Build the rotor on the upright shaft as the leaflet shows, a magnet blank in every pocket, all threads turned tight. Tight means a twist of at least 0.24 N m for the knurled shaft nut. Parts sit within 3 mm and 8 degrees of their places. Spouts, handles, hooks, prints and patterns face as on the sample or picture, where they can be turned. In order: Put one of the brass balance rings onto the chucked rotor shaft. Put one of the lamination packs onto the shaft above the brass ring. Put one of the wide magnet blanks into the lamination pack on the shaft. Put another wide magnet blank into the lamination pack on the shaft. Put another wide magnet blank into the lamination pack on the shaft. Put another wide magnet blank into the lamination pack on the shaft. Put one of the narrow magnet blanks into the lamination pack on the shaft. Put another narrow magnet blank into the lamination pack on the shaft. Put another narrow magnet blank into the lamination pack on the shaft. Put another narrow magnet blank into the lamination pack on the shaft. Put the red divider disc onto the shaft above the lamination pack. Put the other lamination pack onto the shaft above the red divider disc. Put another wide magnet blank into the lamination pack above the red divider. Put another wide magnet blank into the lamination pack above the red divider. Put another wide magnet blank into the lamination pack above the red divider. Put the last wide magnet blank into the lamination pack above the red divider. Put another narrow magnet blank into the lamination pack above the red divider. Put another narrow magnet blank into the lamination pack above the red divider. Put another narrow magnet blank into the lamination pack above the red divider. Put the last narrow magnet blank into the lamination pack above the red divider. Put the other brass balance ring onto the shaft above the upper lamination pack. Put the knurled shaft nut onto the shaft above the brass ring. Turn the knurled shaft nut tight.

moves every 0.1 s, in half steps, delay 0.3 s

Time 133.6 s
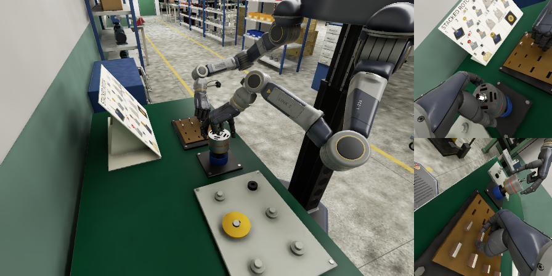C535 R489636480478597491536500407009t515529624i515563625m507544573r490540564l479539558e548582555 L507611414500600500600500494090t515506625i524401626m506400625r490458559l478460553e583586356

R509438480500512500500m500500497r500500497l500500498e490478512 L506454485r500500502
R517428459500518500500m500500497r500501497l500500498 L508462454500502500500r500500502l500500502
R526424435500524500500 L511486419
R531428418500526500500m500500497r500501498l500501498 L514504400500504500500r500501501l500500502e569502464
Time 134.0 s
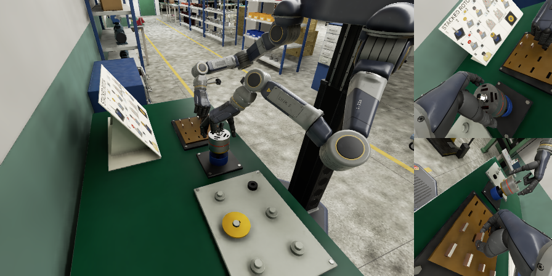C535 R489630480477597492534500406009t515529624i515562625m507544569r490540560l479540555e548581556 L508609413500600500600500494091t515506625i524400626m506400625r490459564l479461557e583585356

R532434412500528500500 L517514394e576504469
R531438410500528500500 L517522394500504500500e575508477
R533442409500528500500m500501498r499501499l500501499 L515526396l501500500e570508484
R533448409500528500500 L513530396500502500500
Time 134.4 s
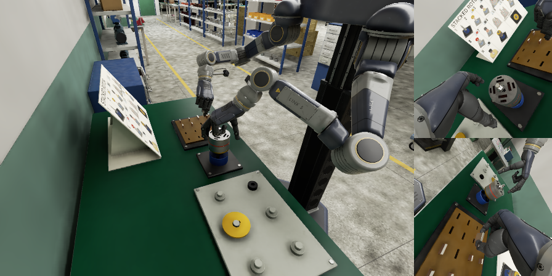C535 R493617470477597495521500402009t515529624i515562625m507544566r490541558l479540553e542576556 L509604402500600500600500493091t515506625i524400626m506400625r490459566l478461559e591584350

R535452407498528500500 L513532398500502500500
R536456403498530500500 L516536400500504500500
R536462401500530500500 L516538400
R536472399500528500500e439474380 L514542402500504500500e530498495
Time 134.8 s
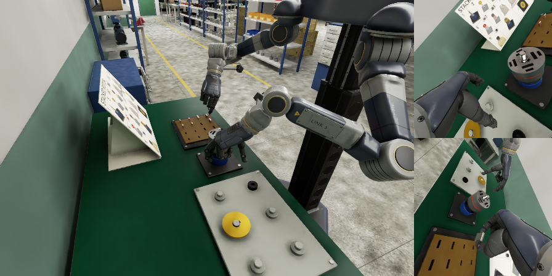C535 R500603448476597501498501400009t515529624i515562625m507545563r490542556l478542551e528571546 L512610376500600500600500490091t515506625i524400626m506400625r490460566l479461560e607585346

R536484401498528500500e455478376 L513546407e522496496
R534510411498526500500e475494389 L513548419498502500500e514500500
R529534430498524500500 L510550438498502500500
R518544461500516500500 L506550464
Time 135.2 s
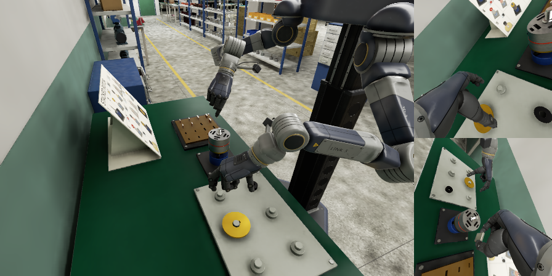C535 R507595426476597507477501403009t515529624i515562625m507545562r490542556l478542551e513566523 L515619354501600501599500488091t515506625i524400626m506400625r490460566l479461560e616586346

R508540487500508500500 L504548487
R502524502498504500500 L502538502
L501524504
R501500504 L501512504
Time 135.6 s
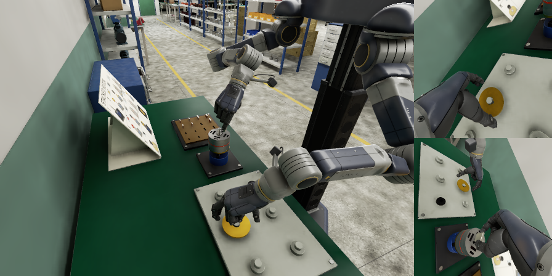C535 R513599411478597510462500408009t515529624i515562625m507545562r490542556l478542551e511567503 L517629340501600500599499486091t515506625i524400626m506400625r490460566l479461560e618587347

hold
hold
hold
hold
